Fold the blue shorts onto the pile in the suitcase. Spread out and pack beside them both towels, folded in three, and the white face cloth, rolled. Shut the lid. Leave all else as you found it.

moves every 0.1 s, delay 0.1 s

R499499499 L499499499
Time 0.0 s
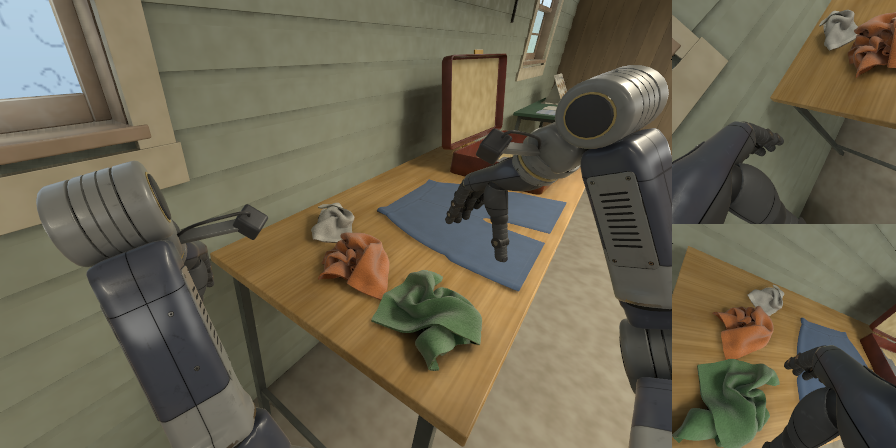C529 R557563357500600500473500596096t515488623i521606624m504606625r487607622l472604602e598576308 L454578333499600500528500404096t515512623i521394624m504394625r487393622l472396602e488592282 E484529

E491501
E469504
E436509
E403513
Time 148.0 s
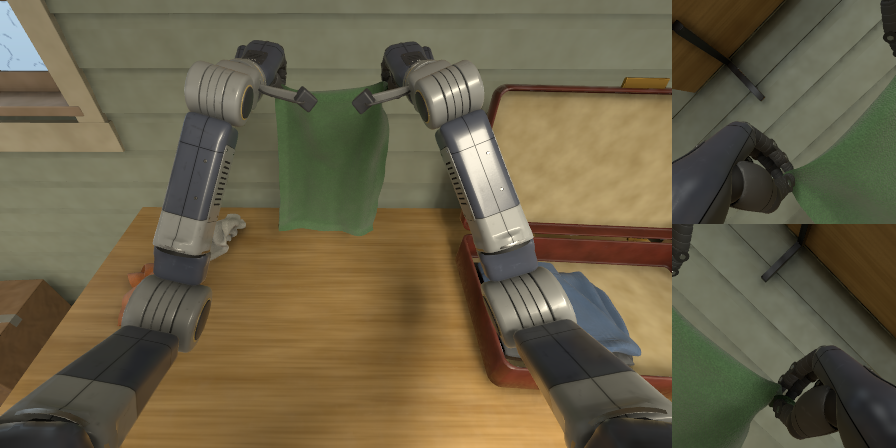C543 R528556408500571570483431570002t516544622i521563627m504560627r488552622l473553609e566592308 L474556408500571570483569430000t516454622i519439626m504445624r487449621l473446609e444595308 E500543

R500513517 L500513517
R500514512 L500515512
R500516505 L500516505
R501516496499500500500 L500517496499500500500
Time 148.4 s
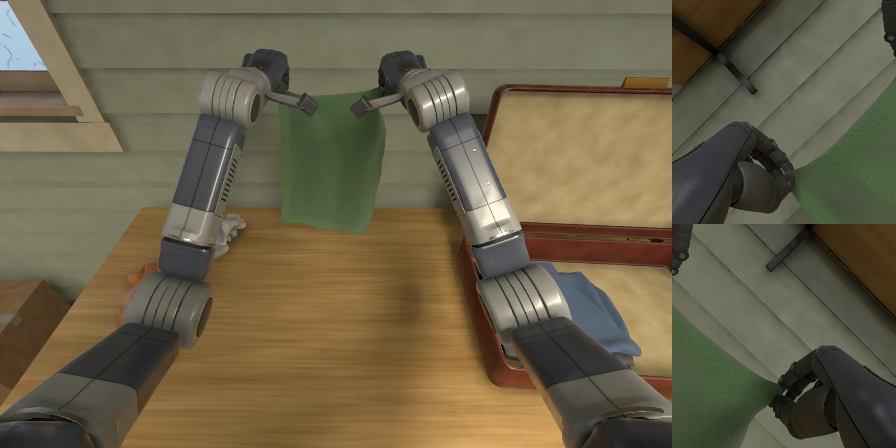C543 R528562416500571570483431570002t516544622i521563627m504560627r488552622l473553609e564592308 L474562416500571570483569430000t516454622i519439626m504445624r487449621l473446609e445595308 E500543

R501517487498500500500 L500517487498500500500
R500519479498500500500 L500519479497500500500
R500522474497500500500 L499521474497500500500e494520486
R500522473497500500500 L499522474498500500500
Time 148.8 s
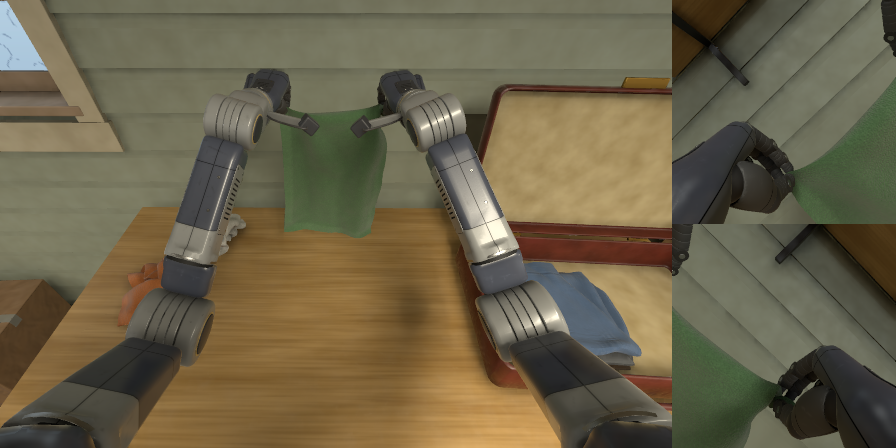C543 R529570412500573569482432572002t516544622i521563627m504560627r488552622l473553609e565599305 L474570412500573568483567428000t516454622i519439626m504445624r487449621l473446609e445601304 E500543

R500523474498500500500 L499523475498500500500
R500524475498501500500 L500524475497500500500
R500524475498500500500e505520482 L500524475
R501524474498500500500 L500525474498500500500
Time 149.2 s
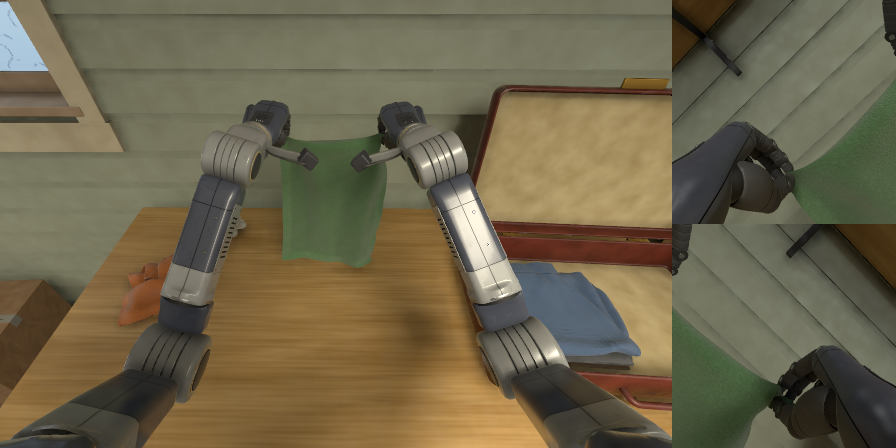C543 R529581401500575566483435574002t516544622i521563627m504560627r488552622l473553609e566609297 L474581401500575566483565426000t516454622i519439626m504445624r487449621l473446609e443612296 E500543

R501525473498500500500 L500526473498500500500
R500526473498500500500 L499526473498500501500
R500526473498500500500 L499526473498500501500
R500526473497500500500 L500526473497500500500
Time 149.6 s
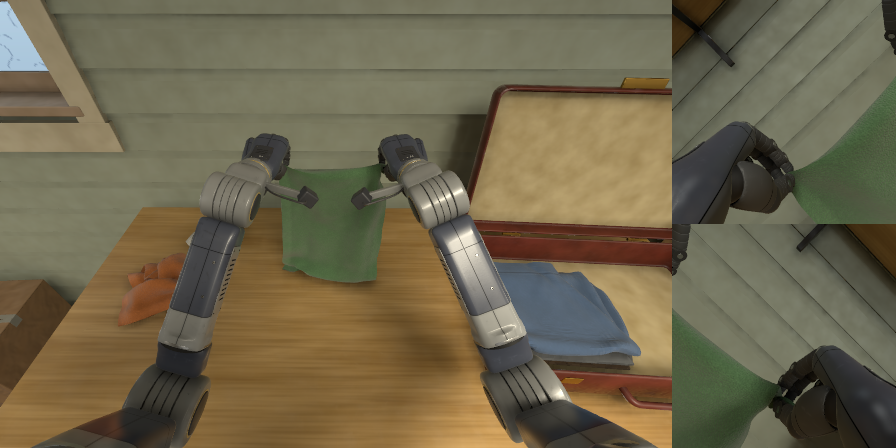C543 R529592389500577564483437576002t516544622i521562627m504560627r488552622l473553609e567619287 L474592390500577564483563424000t516454622i519439626m504445624r487449621l473446609e442621285 E500543

R500526473 L500526473
R500527472498500499500 L500527473498500500500
R500527472498500499500 L500527472498500500500
R501527472498500500500 L500527472498500500500
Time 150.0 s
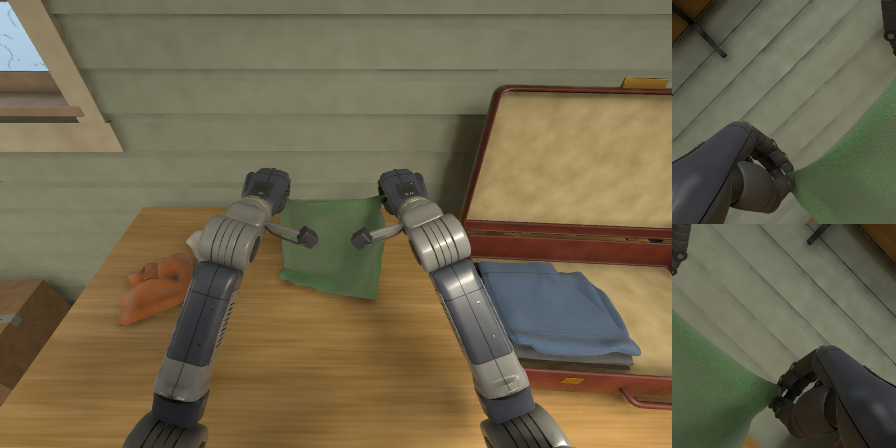C543 R528604378500579562483439578002t516544622i521562627m504560627r488552622l473553609e566628273 L474604378500579562482561423000t516454622i519439626m504445624r487449621l473446609e443629272 E500543

R500526472498500500500 L500527472498500500500
R500526472498500500500 L500526472498500500500
R500526473498500500500 L500526473498500501500
R500526473498500500500 L500526473498500501500
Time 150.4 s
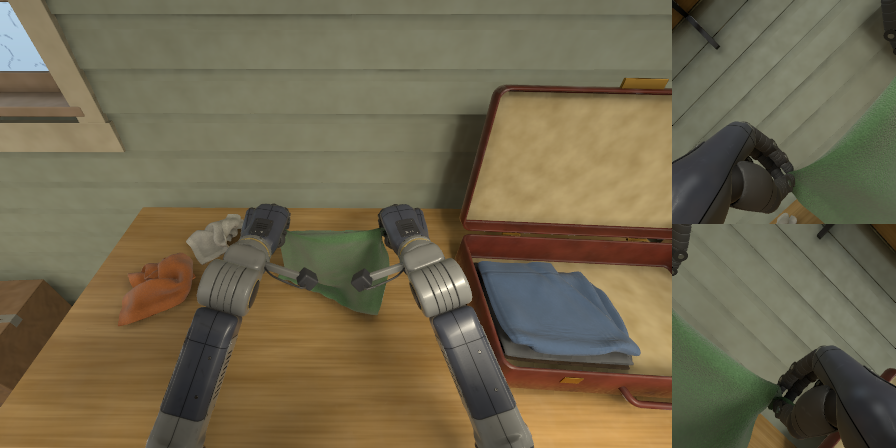C543 R529616366500580560483441579002t516544622i521562627m504560626r488552622l473553609e562634257 L474616366501580560483559421000t516454622i519439626m504445624r487449621l473446609e445635256 E500543

R500526473498500500500 L499526473498500500500
R500526472498500500500 L499526473498500500500
R501526472 L500526472498500500500
R501527472498500500500 L500527472498500500500
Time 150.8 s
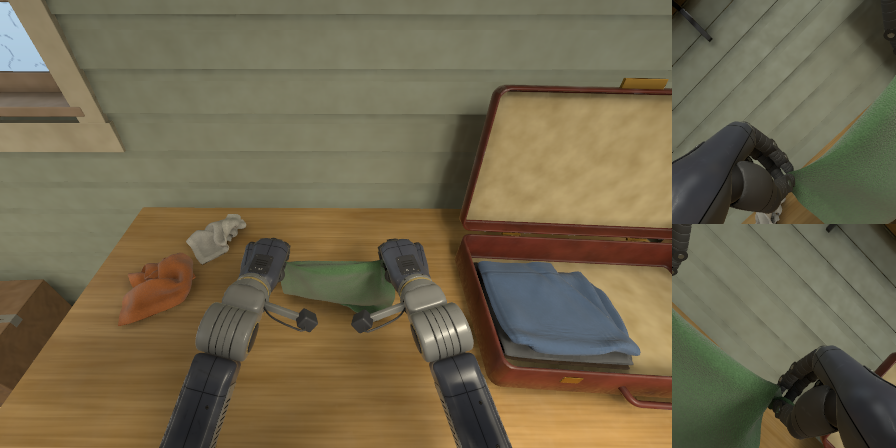C543 R528628354500582557483444581002t516544622i521562627m504560626r488552622l473553609e556636238 L474628354500582557482556419000t516454622i519439626m504445624r487449621l473446609e447636238 E500543

R500527472 L500527472
R500526472499501500500 L500527472499499500500
R500526472498500500500 L500527473498500500500
R501526473 L499526473498500500500
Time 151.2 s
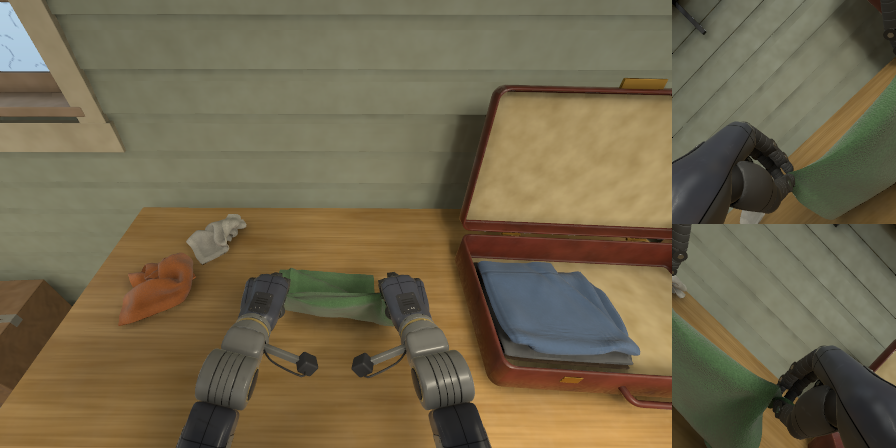C543 R528640342500583556483445582002t516544622i521562627m504560626r488552622l473553609e548632219 L474640342500583556483555418000t516454622i519439626m504446624r487449621l473446609e450633220 E500543

R501526474498500500500 L500525474
R500524474 L500524474499500500500
R500522475499500499500 L500523475498500500500
R501521476499500499500 L500521476
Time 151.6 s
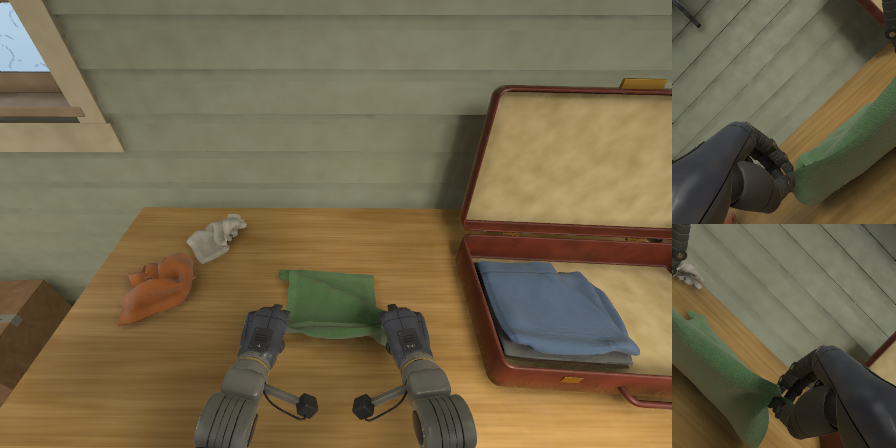C543 R528652330500585553483447583002t516544622i521562627m504559626r488552622l473553609e544624203 L474652330500584554482553417000t516454622i519439626m504446624r487449621l473446609e453625204 E500543

R500520477498500500500 L499520478
R500519479 L500519479499500500500
R501517480 L500517480498500500500
R500515481499500500500 L500515481
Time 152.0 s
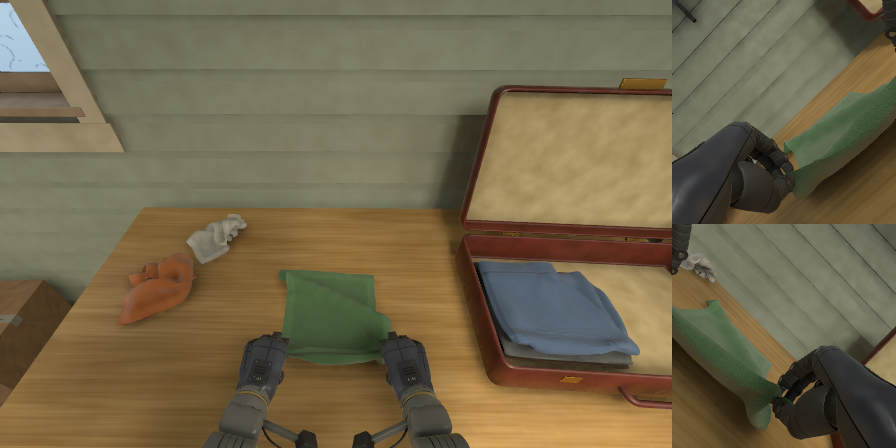C543 R529660321500585552482449584002t516544622i521562627m504559626r488552622l473553609e544620197 L474660322501585553482552416000t516454622i519439626m504446624r487449621l473446609e455621197 E500543

R500513483 L500514482499500500500
R500512484499500500500 L499512484
R500511485 L499511485499500500500
R501509486499500500500 L500509486
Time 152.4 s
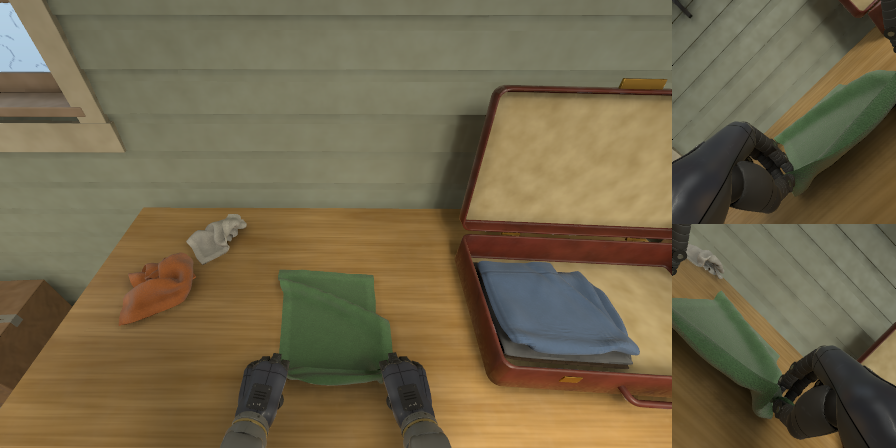C543 R528666314500586551482450585002t516544622i521562627m504559626r488552622l473553609e544616192 L474666314501586551482550415000t516454622i519439626m504446624r487449621l473446609e456616192 E500543

R501508487 L500508488
R500507489 L500507489
R500506490 L500506490
R500505490 L500505490
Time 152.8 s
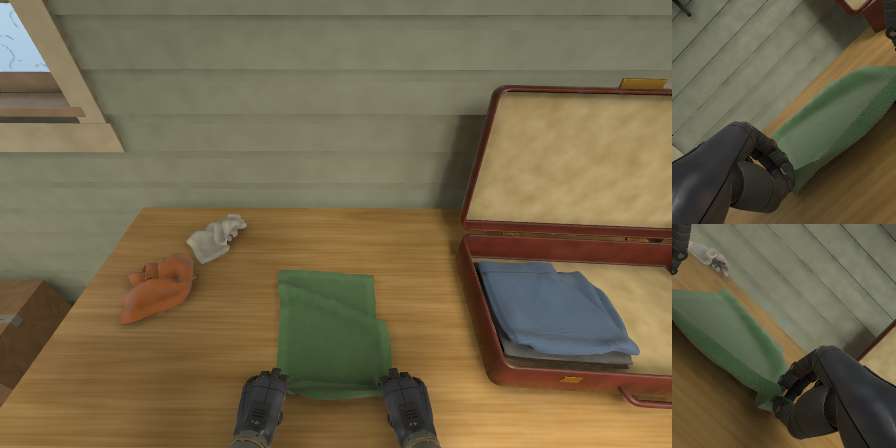C543 R528670308500586550482450585002t516544622i521562627m504559626r488552622l473553609e544613188 L474670308501586551483550415000t516455622i519439626m504446624r487449621l473446609e458613189 E500543

R500504491 L500505491
R500504492 L500504492
R500503494 L500503494
hold
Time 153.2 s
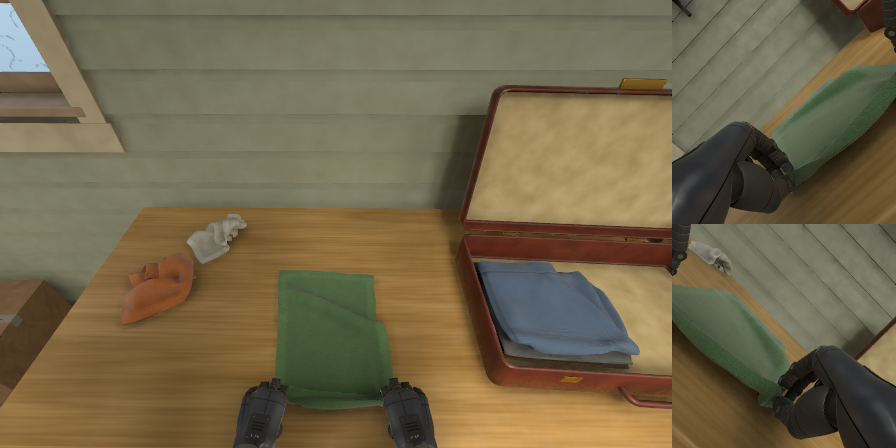C543 R528672304500586550482450585002t516544622i521562627m504559626r488552622l473553609e544610186 L474672304501586551482550415000t516455622i519439626m504446624r487449621l473446609e459610187 E500543

hold
hold
L499500500
hold
R501500501 L500500500
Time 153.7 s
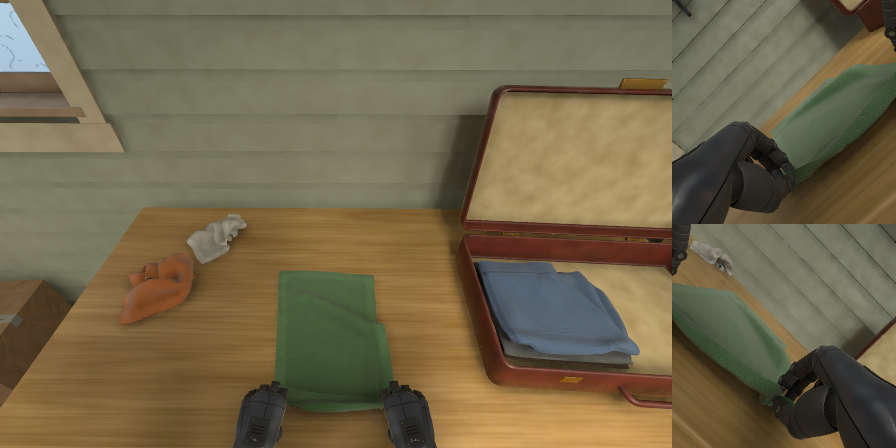C543 R528672303500587550482451585002t516544622i521562627m504559626r488552622l473553609e544610186 L474672304501586551482550415000t516455622i519439626m504446624r487449621l473446609e459610186 E500543

hold
R501500501
hold
hold
E500502
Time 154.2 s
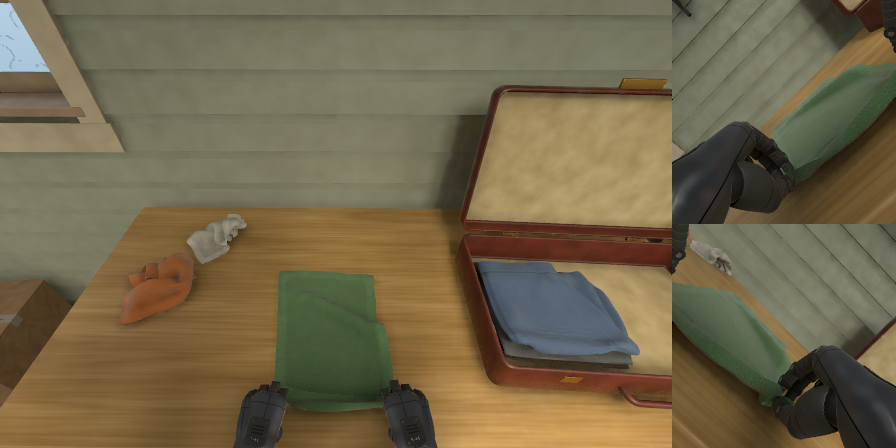C543 R529672304500587550482451585002t516544622i521562627m504559626r488552622l473553609e544610186 L474672304501586551482550415000t516454622i519439626m504446624r487449621l473446609e459610186 E500543

E500517
E500542
E500567
E500575
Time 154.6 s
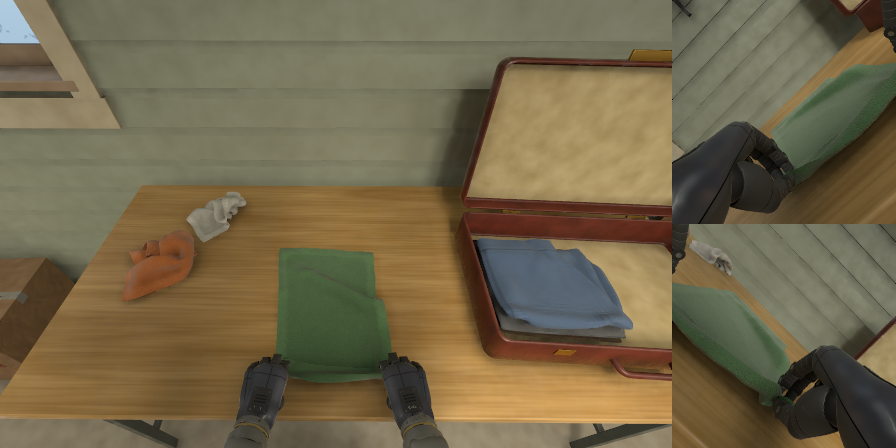C549 R529670305500587550482451585002t516544622i521562627m504559626r488552622l473553609e544608187 L474670305501586551482550415000t516454622i519439626m504446624r487449621l473446609e459608188 E500549

E500559
hold
hold
hold
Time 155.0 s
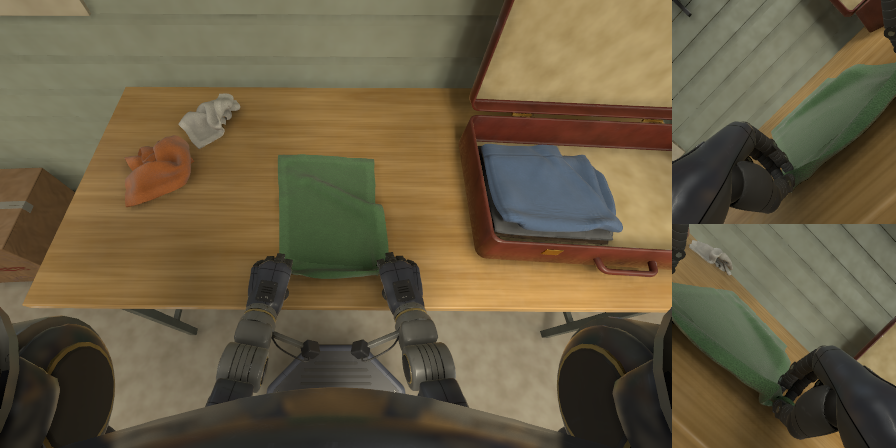C562 R529666309500587550483451585002t516544622i521562627m504559626r488552622l473553609e544604191 L474666309501586551482550415000t516454622i519439626m504446624r487449621l473446609e459604192 E500562

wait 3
R500500499
R501501496 L499500498
R501501493 L499501496
R502501491 L499501495
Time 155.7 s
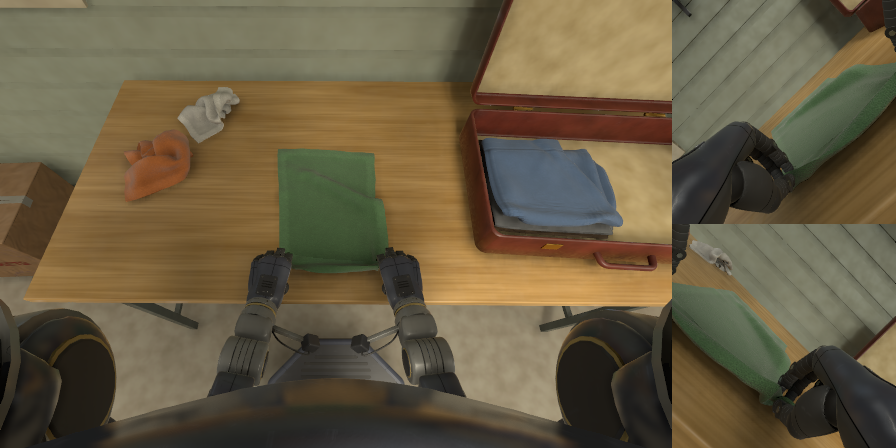C563 R529666308500587550483451585002t516544622i521562627m504559626r488552622l473553609e544603191 L474666309501586551482550415000t516454622i519439626m504446624r487449621l473446609e459603191 E500563

R502501491 L499501494
R501501492 L499501495
R501501493 L499501496
R501501494 L499501496
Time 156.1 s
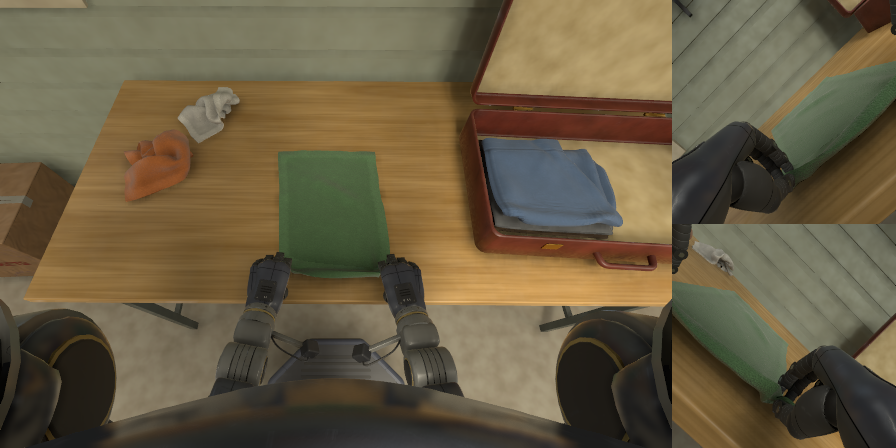C563 R529667304500586550483450585002t516544622i522562627m504559626r488552622l473553609e545600188 L474667306501586551482550415000t516454622i519439626m504446624r487449621l473446609e459602190 E500563

R501501494 L499501496
R502501495 L499501497
R502501495 L499501497
R501500495 L499500497
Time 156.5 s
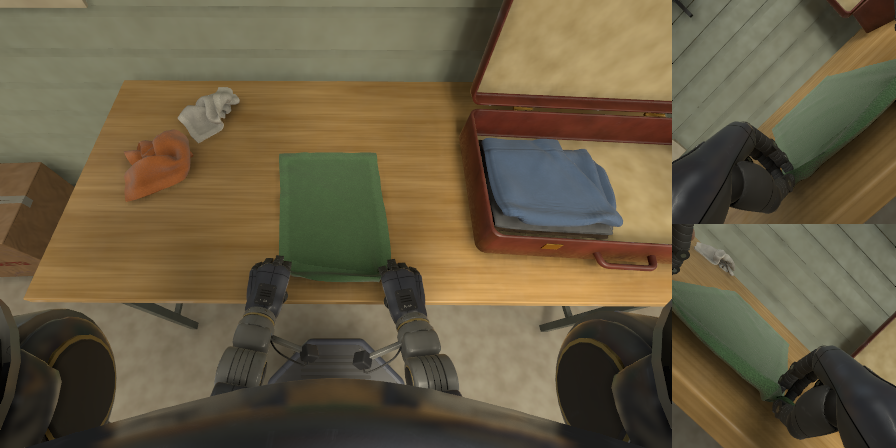C563 R530667302500586550483450585002t516544622i522562627m504559626r488552622l473553609e545599187 L474667305501586551482550415000t516454622i519439626m504446624r487449621l473446609e459601189 E500563

R501500496 L499500497
R501500497 L499500498
R501500498 L499500498i501520493
R501500498t502516493i499482494m501492496r500501500l500502500 L499500498t501486493i501516494m500504498r500498500l499499500
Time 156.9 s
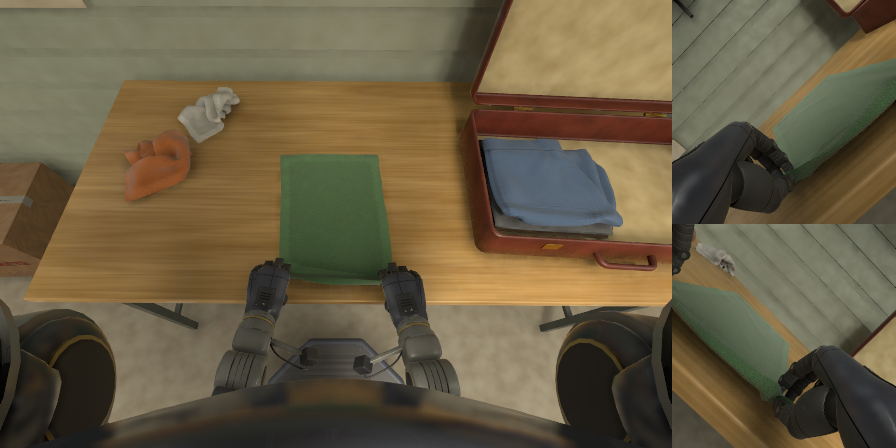C563 R530667300500586550483451585002t516544622i522562627m504559626r488552622l473553609e545598186 L474667303501586551482550415000t516454622i519439626m504446624r487449621l473446609e459600189 E500563

R501500498t500501499i499492497m501498498r500507500l500505500 L499500498t499501500i501507498m500498500r500493500l499495500
R502500498t499490502i499499499m500502499r500510500l499510500 Lt497512502i499499499m500493501r501493499l500493500
R502500498t499489502l500505500 L499500499t497512502i499500499m500494500r500492500l500493500
R502499498t499484502i499506499m500508500r500508500l500507500 L498499498t498518502i500492499m500489500r500489501l499489500
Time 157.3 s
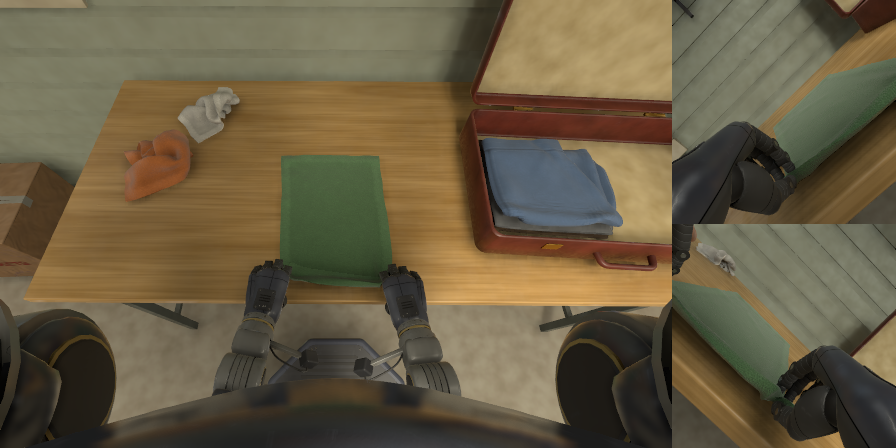C563 R530667299500586550483451585009t516537623i521562626m504560625r488559622l472560609e545597186 L473667303501586551482550415006t516461623i521440625m504441625r488443621l473441609e459599188 E500563

R503499498t499490501i500503499m500504500r500504500l500505500 L498498497t499508501i500496500m500496500r500494501l500494500
R504498497t500491500i500507499m500507500r500508500l500510500 L498498497t500508500i500492500m500493500r500492500l500492500
R505497496t500499500i500503500m500503500r500504500l500506500 L497497496t500503500i500496500m500497500r500496500
R508494495t500498500i500505501m500504500r500505500l500506500 L494494494t500504500i500495500m500495500r500495500l500495500
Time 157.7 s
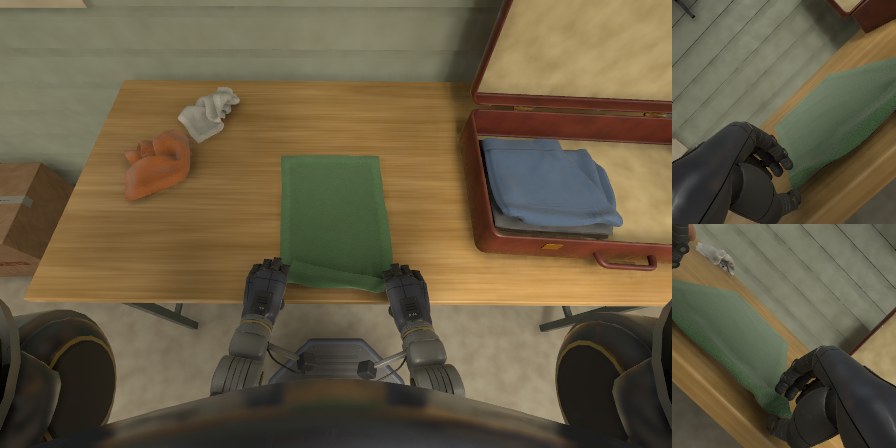C563 R531667298500587550483451585026t515525625i521566625m504566625r488566622l472567610e546596185 L472666301501586551482550415024t515473624i521434625m504434625r488434622l472432609e459598187 E500563

R512490494m500503500r500503500l500504500 L491491492t500503500r500496500l500496500
R513488493t500498500i500502500r500503500 L489488491
R512486494t500498500i500502500m500502500r500502500l500502500 L490486492499500501500t500502500i500498500m500498500l500498500
R509486495499501500500 L492486495
